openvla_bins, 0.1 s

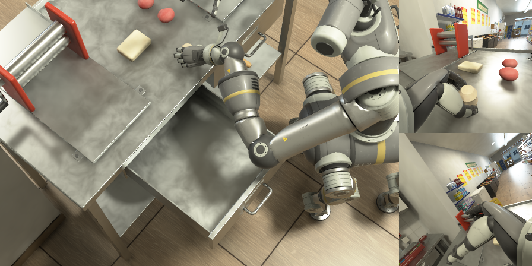R -3 -340 1499, -55 83 -12, -83 -53 15, 81, tips 13 -10 103, 18 89 104, 3 90 105, -11 90 102, -24 88 86. L -38 -262 1799, -20 -20 96, 97 -15 18, 38, tips 13 -13 105, 18 -63 105, 3 -64 105, -10 -56 102, -23 -58 92. Camera 1704, -4 -42 -91

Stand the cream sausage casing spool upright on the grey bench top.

128 128 128 128 128 128 255 128 128 128 128 128 128 128 128 128 128 128 128 128 128 128 128 128 128 128 128 128 161 128 131 128 128 125 128 128 125 128 128 123 128 128 123 128
